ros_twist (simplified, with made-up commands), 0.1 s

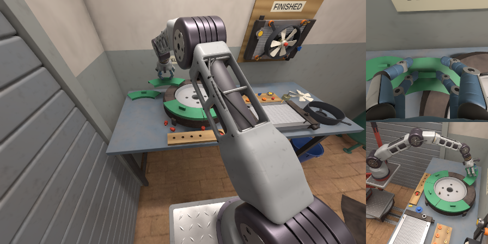R 1133 204 164, 52 -2 -86, -2 -100 1, 56, tips 18 -36 146, 18 36 147, -18 25 151, -18 -25 151. Base. Camera 303 181 551, 69 -8 -72, -11 -99 0

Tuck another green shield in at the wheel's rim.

twist: {linear: {x: 0.079, y: -0.246, z: -0.001}, angular: {x: 0.00, y: 0.00, z: 0.00}}
gripper: {position: 0.055}
thumb: {thumb_x: 0.000, thumb_y: 0.000, thumb_z: 0.000}
index: {index_x: 0.000, index_y: 0.000, index_z: 0.000}
middle: {middle_x: 0.000, middle_y: 0.000, middle_z: 0.000}
ring: {ring_x: 0.000, ring_y: 0.000, ring_z: 0.000}
cmd_vel: {linear: {x: 0.000, y: 0.000}, angular: {z: 0.00}}
